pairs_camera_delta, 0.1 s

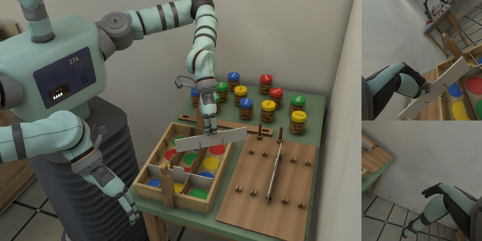R -135 189 728, 9 78 62, 75 36 -56, 81, tips 13 -10 103, 18 89 104, 3 90 105. L 86 30 969, 14 85 51, -14 -49 86, 0, tips 13 -33 104, 18 -43 106, 3 -45 105. Base. Camera 1624, -9 -78 -62

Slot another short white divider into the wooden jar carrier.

R: position x=+0 y=+0 z=+0 | L: position x=-22 y=-2 z=+6 rotation rx=+1.3 ry=+7.0 rz=+5.5 grip=+1 thumb thumb_x=+1 thumb_y=-11 thumb_z=-4 index index_x=-1 index_y=+8 index_z=-3 middle middle_x=+0 middle_y=+4 middle_z=-2 | base forward=+0 left=+0 turn_left=+0.0
